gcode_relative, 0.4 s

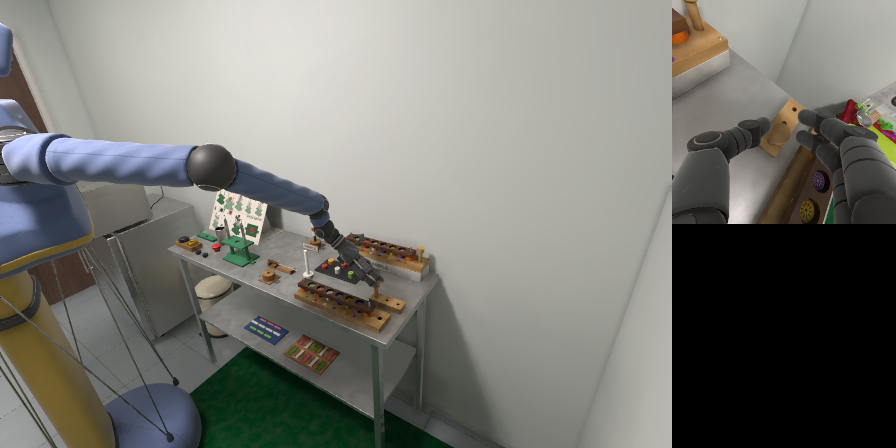R 927 -722 959, 38 -61 -70, -65 -72 27, 33, tips 0 -28 177, 15 27 178, -15 28 178. Base. Camera 197 -1514 1702, 53 73 -43, 79 -61 -8

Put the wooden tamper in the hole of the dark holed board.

G91 G1 X0.2 Y-0.4 Z-14.8 A0.0 B0.0 C0.0 S21.0
M100 (thumb) 0.0 2.1 -0.7
M100 (index) 0.0 -1.6 -0.8
M100 (middle) 0.0 -1.0 -0.7
